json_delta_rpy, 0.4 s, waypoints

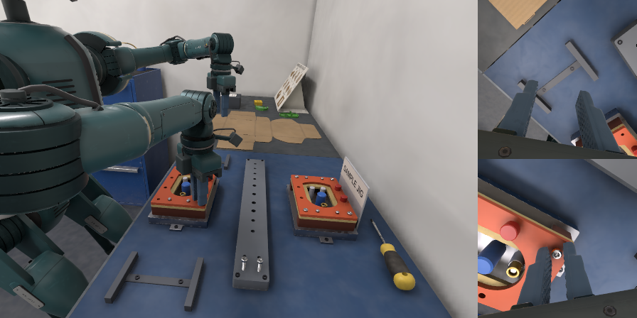R 409 -79 872, 0 1 -100, 66 -75 -1, 15. L 407 284 976, 0 0 -100, 60 -80 0, 42. Base. Camera 519 -551 1202, -5 90 -43, 100 7 4

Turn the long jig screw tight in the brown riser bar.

{"right": {"position": {"x": 0.0, "y": 0.0, "z": -0.1}, "grip": 0.00}, "left": {"position": {"x": 0.1, "y": 0.1, "z": 0.1}}, "base": {"forward": 0.1, "left": -0.1, "turn_left": 0.0}}
